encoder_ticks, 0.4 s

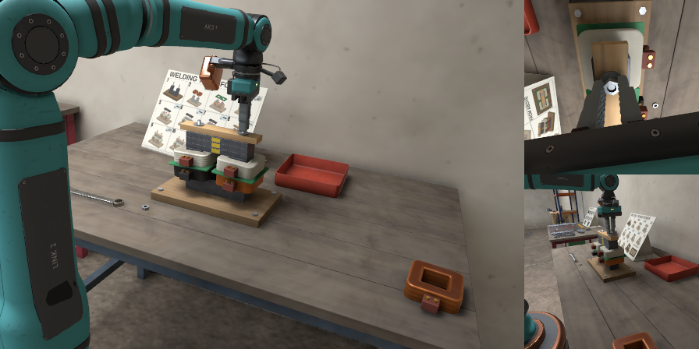R joints 0 -4 99 0 85 -110, 616 4 229, 0 0 -100, -94 -35 0, 17. Camera -224 -523 520, 81 44 -39, 51 -86 8
2043,2002,3173,2048,3016,798,17

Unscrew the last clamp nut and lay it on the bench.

2043,2002,3171,2048,3019,764,13
